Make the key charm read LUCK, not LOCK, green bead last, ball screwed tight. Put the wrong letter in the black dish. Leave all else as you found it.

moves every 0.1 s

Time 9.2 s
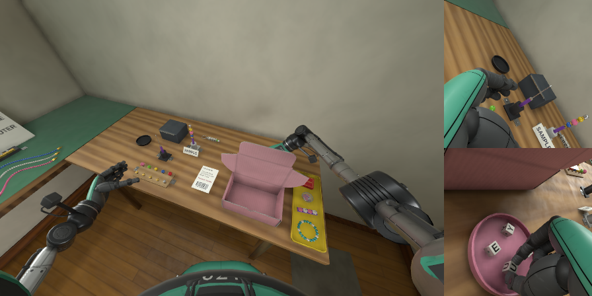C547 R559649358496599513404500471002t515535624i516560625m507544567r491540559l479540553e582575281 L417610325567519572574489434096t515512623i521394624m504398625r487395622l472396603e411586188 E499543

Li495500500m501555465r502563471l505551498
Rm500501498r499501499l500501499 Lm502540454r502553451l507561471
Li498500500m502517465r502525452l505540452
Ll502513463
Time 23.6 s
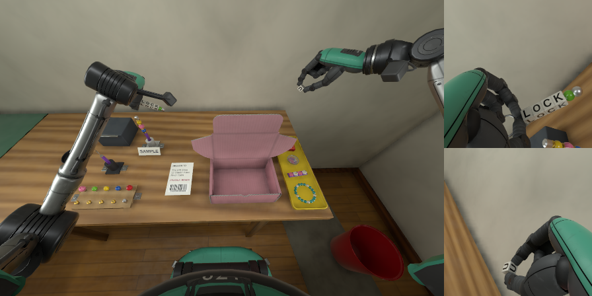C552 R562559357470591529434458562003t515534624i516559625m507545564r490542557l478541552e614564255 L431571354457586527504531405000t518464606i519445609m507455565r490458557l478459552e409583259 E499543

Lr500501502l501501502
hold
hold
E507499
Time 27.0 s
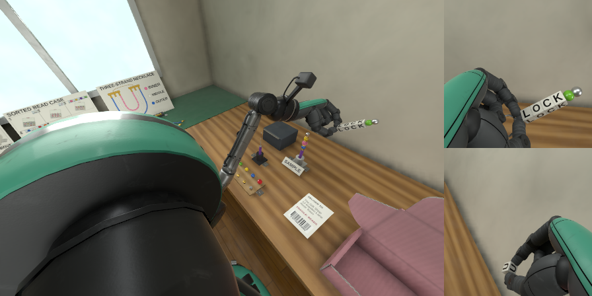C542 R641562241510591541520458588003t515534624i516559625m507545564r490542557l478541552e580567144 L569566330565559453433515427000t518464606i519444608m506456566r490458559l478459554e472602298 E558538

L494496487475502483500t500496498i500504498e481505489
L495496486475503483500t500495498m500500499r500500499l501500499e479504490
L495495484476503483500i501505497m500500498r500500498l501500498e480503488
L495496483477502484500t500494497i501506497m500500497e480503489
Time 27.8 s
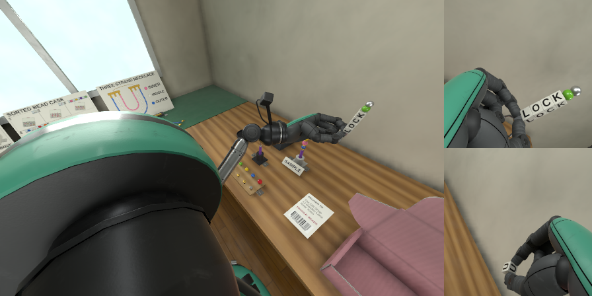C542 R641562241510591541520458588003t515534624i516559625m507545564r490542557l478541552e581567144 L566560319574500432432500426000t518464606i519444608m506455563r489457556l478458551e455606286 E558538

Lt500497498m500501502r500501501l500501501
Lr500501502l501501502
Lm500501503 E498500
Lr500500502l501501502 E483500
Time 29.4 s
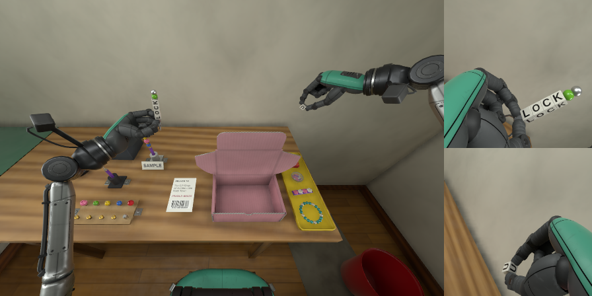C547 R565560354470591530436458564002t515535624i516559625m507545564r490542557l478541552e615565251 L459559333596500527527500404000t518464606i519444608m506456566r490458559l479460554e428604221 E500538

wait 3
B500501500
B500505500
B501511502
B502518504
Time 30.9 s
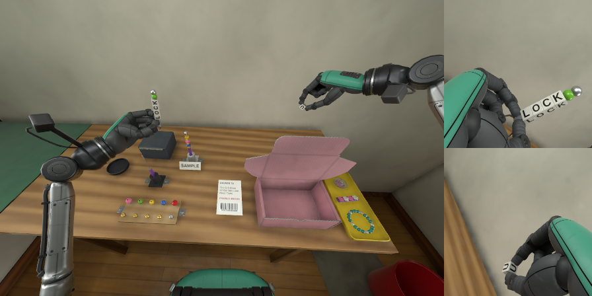C547 R565560355470591530436458564002t515535624i516559625m507545564r490542557l478541552e614565251 L459559333596500527527500404000t518464606i519444608m506456566r490458559l479460554e428604221 E500538

B504565514
B505568514
B505571514
B504573515
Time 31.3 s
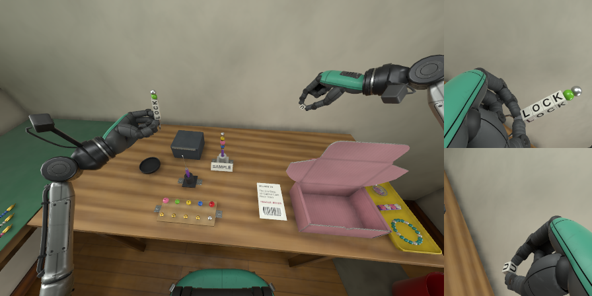C547 R565560355470591530436458564002t515535624i516559625m507545564r490542557l478541552e614565251 L459559333596500527527500404000t518464606i519444608m506456566r490458559l479460554e428604221 E500538

B504573516
B505573516
B505573515
B505573515
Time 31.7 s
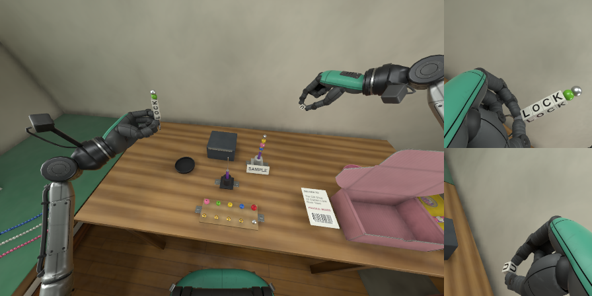C547 R565560355470591530436458564002t515535624i516559625m507545564r490542557l478541552e614565251 L459559333596500527527500404000t518464606i519444608m506456566r490458559l479460554e428604221 E500538

Rt502507499 B504571515
B504569514
B504566513
B505563513
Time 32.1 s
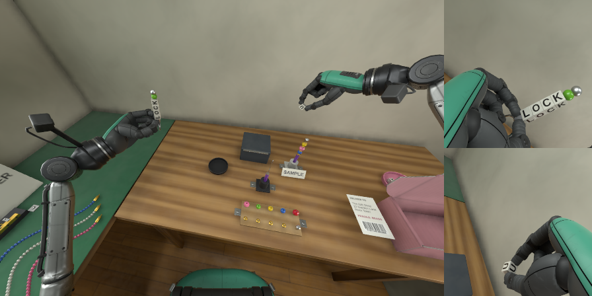C547 R565560355470591530436458564002t516535625i516559625m507545564r490542557l478541552e615565252 L459559333596500527527500404000t518464606i519444608m506456566r490458559l479460554e429604222 E500538

B503558513
Lt501497498m500500501 B503554512
Lt501497499 B504550510
B505544509
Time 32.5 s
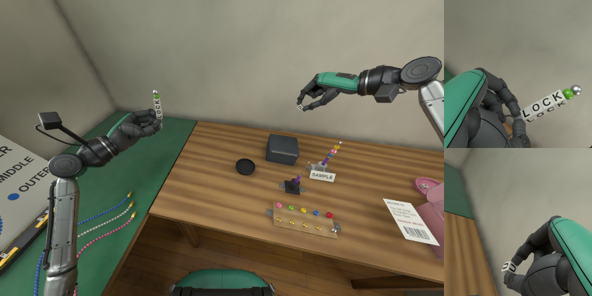C546 R565561358470591530436458564002t516535625i516559625m507545564r490542557l478541552e613566258 L459559336596500526526500404000t518464606i519445608m506456567r490458559l479460554e428604227 E500538

B503538508
B502533507
B501527505
B501519504
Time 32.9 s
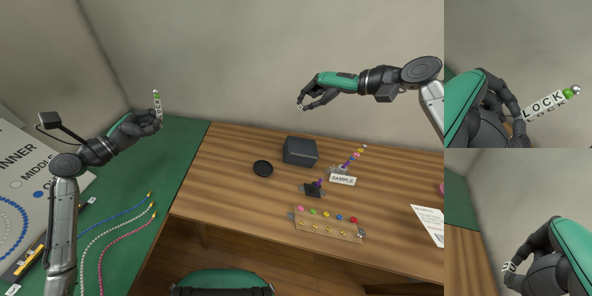C546 R566560358470591530436458564002t516535625i516559625m507545564r490542557l478541552e614566258 L459559336596500527527500404000t518464606i519445608m506456567r490458559l479460554e429604228 E500538

B501512503
Rt500507498 B501506501
hold
hold
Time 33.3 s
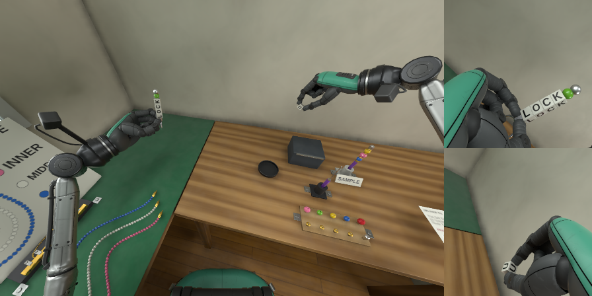C546 R565561358470591530436458564002t515535625i516559625m507545564r490542557l478541552e613566258 L459559336596500527527500404000t518464606i519445608m506456567r490458559l479460554e428604227 E500538

hold
hold
R495508494500498499500 L507509498e493498490
R490518487500495497500 L517520496e494498482
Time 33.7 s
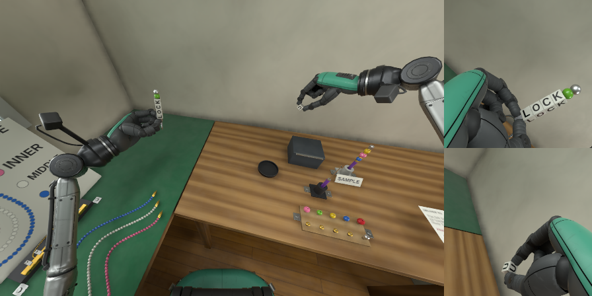C546 R565562357470591530435458563002t515535625i516559625m507545564r490542557l478541552e613566257 L460560336596500527527500404000t518464606i519445608m506456567r490458559l479460554e427604226 E500538

R484529479500491495500 L524528493e503500478
R480535474500487493500 L528532492e501499478
R477540471500483490500 L529535492e503499479
R475542470500480489500 L529536492e507499481
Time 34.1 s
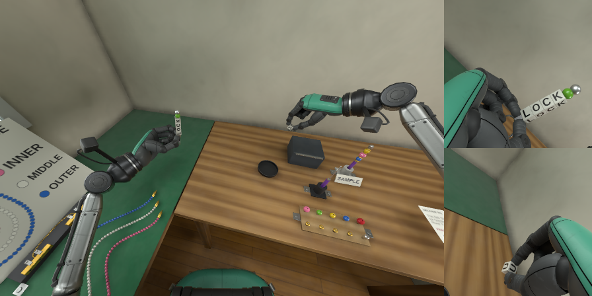C546 R557576347475593526421465550002t515535625i516559625m507545564r490542557l478541552e614570251 L471574333596500526526500404000t518464606i519445608m506456567r490458559l479460554e427603217 E500538

R475543470500478488500 L529535492e501498485
R475543470500478488500 L530535492t500496498m500500499r500500499e500498487
R475543469500478488500 L530536492t500495497i500504498m500500498l500499499e505499490
R475543470500478488500 L530535492i500505498m500500497r500499498l500499498e500498494
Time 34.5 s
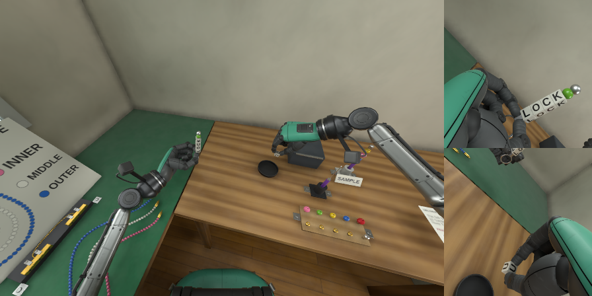C546 R547595334485597520404481522002t515535625i516559625m507545564r490542557l478541552e613573249 L484589330596500527527500404000t518464606i519444608m506456566r490458559l479460554e429603211 E500538

R476544470500480489500 L528534492t501494497i501505497r500499498e501499496
R478545472500482490500 L526533493t501493497i501506497m500499498r500499498l500499498e508501497
R483544478500485492500 L522527494e508502499
R489540486500490494500 L516519496t500494497r500500499e502501501
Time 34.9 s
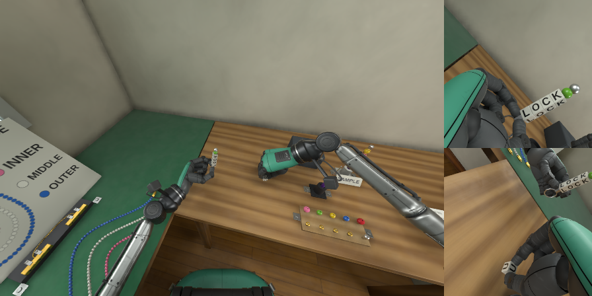C546 R538614322494598517400495495002t515535625i516559625m507545564r490542557l478541552e610577249 L495602327596500527527500404000t518463606i519444608m506455563r490457557l478458551e431603210 E500538

R494532493500495497500 L508510498500500500500t500495497i501505497e498500502
R498523497500498499500 Lt500497498i500503498
R500515499 Lm500501502r500501501l501501501
R500509500 Lr500501502l501501502
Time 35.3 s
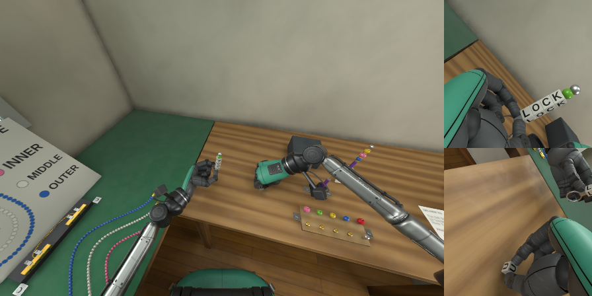C546 R537625320496598517400498490002t515535625i516559625m507545564r490542557l478541552e608580248 L497605327596500527527500404000t518464606i519444608m506455564r490457556l478458551e431603211 E500538

R500504500 Lm500501503
R500502500
R500501500 L500500500
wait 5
L499499501
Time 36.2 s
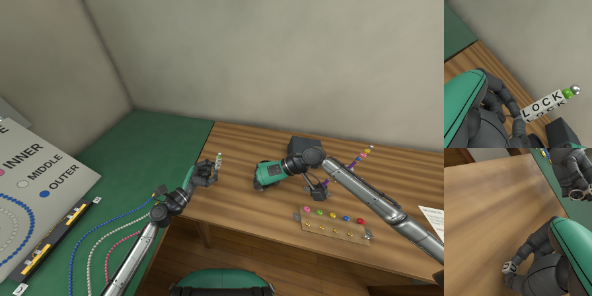C546 R537626320496598517400498490002t515535625i516559625m507545564r490542557l478541552e607580248 L497605327596500527527500404000t518464606i519444608m506456566r490458558l479459553e431603211 E500538

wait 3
Rt500503499i500497499
Rt500501500i500499500
Rt500499500i500501500
Rt500498500i500502500
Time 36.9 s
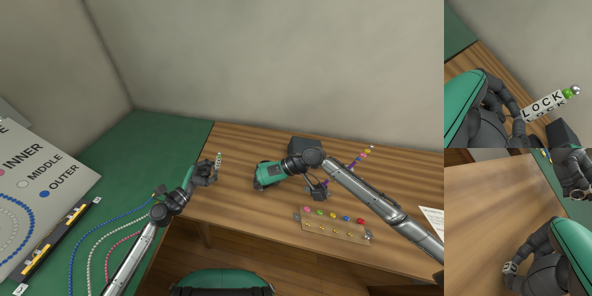C546 R537626320496598517400498491004t515533625i516561625m507545564r490542557l478541552e607580248 L497605327596500527527500404000t518464606i519444608m506456566r490458558l479459553e431603211 E500538

Rt500498500i500502500
Rt500497500i499503500
Rt500493500i499505500m500500502r500499502l500499502
Rt501493499i500503500m500497504r500497504l500499503
Rt501494499m500498505r500499506
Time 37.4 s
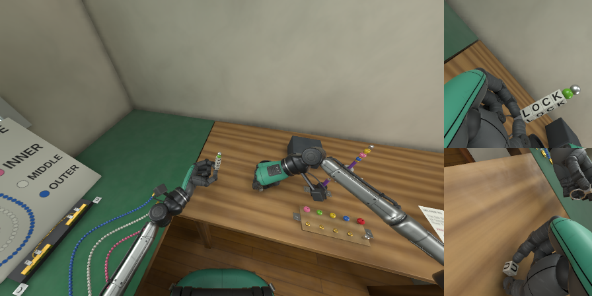C546 R537626320496598517400498491012t515528625i515565625m507544566r490541560l478540554e607580248 L497605327596500527527500404000t518464606i519444608m506456566r490458558l479459553e431603211 E500538

Rt500498500m500500503r500500505l501498503
R500497500t500501500m500500502l501498503
R500492500t500502500m499500502r500500502l501499503
R500484500499503500500t500502500r500500502
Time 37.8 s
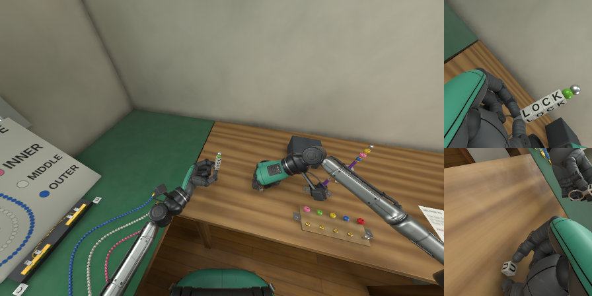C546 R537624320496598517400498491013t515526624i515566626m507543570r490540565l479538557e607580248 L497605327596500527527500404000t518464606i519444608m506456566r490458558l479459553e431603211 E500538

R499478500499507500500m500500502
R498473501498515501500m500500502l500500501
R497471501496525501500m500500502l500500501
R495471501494532502500m500500502
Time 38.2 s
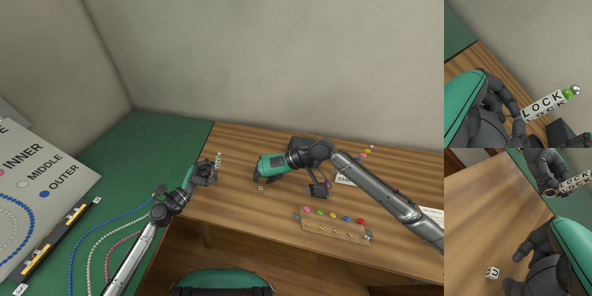C546 R536614321499599514401497512011t515527624i516566626m506543572r490541566l479539559e610577247 L497605327596500527527500404000t518464606i519444608m506456566r490458558l479459553e431603211 E500538

R494472501494535502500m500501502
R494473501494537502500
R494472502494537502500
R493472502495534502500
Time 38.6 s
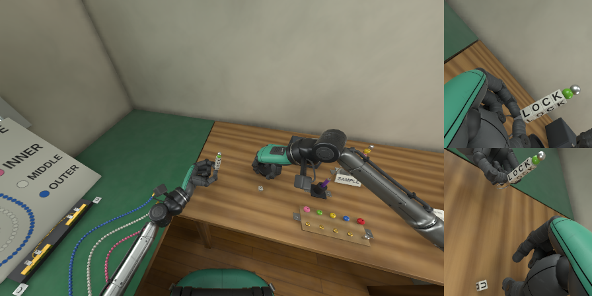C546 R534602321501600505420498561012t515527624i516566626m506543574r490541566l479539559e610577248 L497605327596500527527500404000t518464606i519444608m506456566r490458558l479459553e431603211 E500538

R493472502495529502500
R495478501497520502500
R498489500498510501500
hold
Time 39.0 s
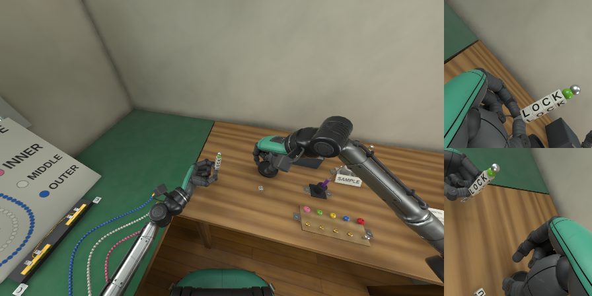C546 R532594321500600500442500582012t515527624i516566626m506543574r490541566l479539559e607579252 L497605327596500527527500404000t518464606i519444608m506456566r490458558l479459553e431603211 E500538

R500500500
hold
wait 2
R499499501
hold
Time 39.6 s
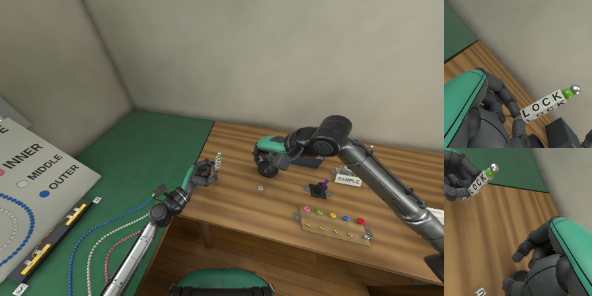C546 R532594321500600500443500582012t515527624i516566626m506543574r490541566l479539559e606579253 L497605327596500527527500404000t518464606i519444608m506456566r490458558l479459553e431603211 E500538

R499499501
hold
hold
hold
Rt500497501i500505501m500500503
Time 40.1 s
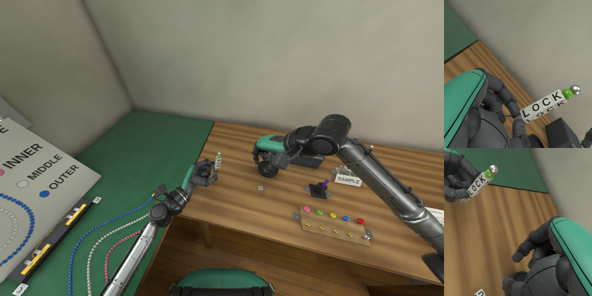C546 R532593322500600500442500582012t515527624i516566626m506543574r490541566l479539559e606579253 L497605327596500527527500404000t518464606i519444608m506456566r490458558l479459553e431603211 E500538

Rt499486502i501515502m499502518
Rt500473501i504530501m498521540
Rt501470499i507531498m498550545
Rt501474497i506521497m501558530
